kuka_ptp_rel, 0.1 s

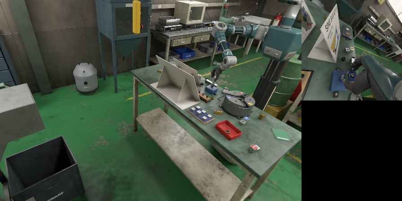R joints 92 28 -117 99 -92 101 0, 462 -144 950, -1 1 -100, -32 -95 0, 34, tips 19 22 124, 23 71 125, 6 71 125, -10 42 58, -22 40 53. Torso joints 785. Base. Camera 1561 758 1618, -41 -71 -58, -89 46 6

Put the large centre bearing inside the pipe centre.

PTP_REL {A1 0.07, A2 0.04, A3 0.04, A4 0.07, A5 0.06, A6 0.07, A7 0.00}
GRIP(44.5)
SET_thumb({thumb_x -0.1, thumb_y 1.1, thumb_z 0.1})
SET_index({index_x 0.9, index_y -0.5, index_z 0.0})
SET_middle({middle_x 0.0, middle_y 1.6, middle_z -0.2})
SET_little({little_x 0.4, little_y -0.4, little_z 1.9})
